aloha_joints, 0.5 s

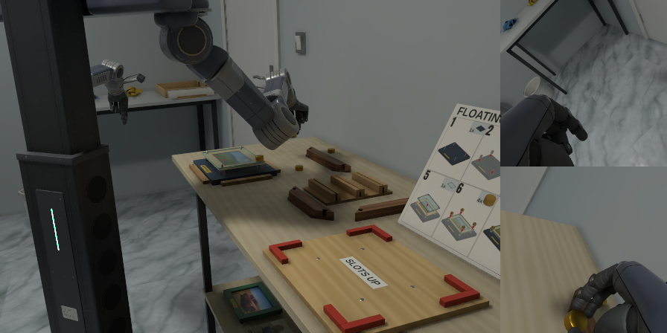R joints 43 45 -60 78 23 -59 21, 638 -256 102, 14 -1 -99, 99 -3 14, 18, tips 16 32 123, 24 65 125, 6 64 125, -10 43 56, -22 42 51. L joints 42 62 -51 48 25 -63 31, 664 467 113, 0 0 -100, -83 -56 0, 25, tips 15 -19 125, 15 -75 126, 6 -43 74, -10 -40 66, -22 -39 60. Torso joints 633. Base. Camera -875 -806 463, 87 41 -28, 41 -91 -5
[0.733, 1.078, -0.895, 0.834, 0.439, -1.092, 0.547, 0.26, 0.015, -0.019, 0.125, 0.015, -0.075, 0.126, 0.006, -0.043, 0.074, -0.010, -0.040, 0.066, -0.022, -0.039, 0.060, 0.751, 0.786, -1.043, 1.370, 0.406, -1.032, 0.371, 0.19, 0.016, 0.032, 0.123, 0.024, 0.065, 0.125, 0.006, 0.064, 0.125, -0.010, 0.043, 0.056, -0.022, 0.042, 0.051, 0.633, 0.000, 0.000, 0.000]

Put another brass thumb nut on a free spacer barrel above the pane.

[0.733, 1.077, -0.895, 0.832, 0.439, -1.091, 0.546, 0.26, 0.015, -0.020, 0.125, 0.015, -0.075, 0.126, 0.006, -0.043, 0.074, -0.010, -0.040, 0.066, -0.021, -0.039, 0.060, 0.616, 0.739, -1.126, 1.509, 0.322, -1.106, 0.503, 0.03, 0.017, 0.047, 0.118, 0.023, 0.057, 0.123, 0.006, 0.057, 0.122, -0.010, 0.043, 0.056, -0.021, 0.042, 0.051, 0.634, 0.000, 0.000, 0.000]
